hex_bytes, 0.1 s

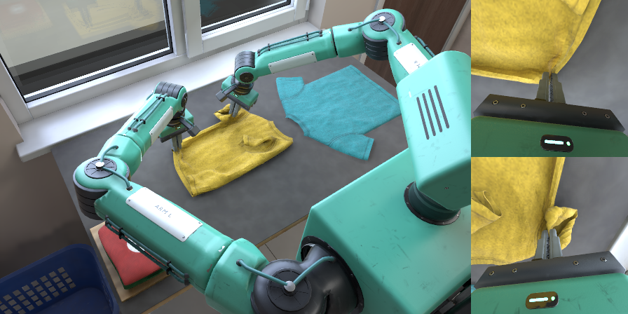R 7 877 926, -17 98 13, -82 -21 53, 3. L -170 888 782, -3 100 3, -81 0 -59, 4. Base. Camera 921, 1 77 64, 100 -2 0

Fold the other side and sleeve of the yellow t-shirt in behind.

81D7CC7A77737E2864FFF81B8097E37F372E802F26800800800
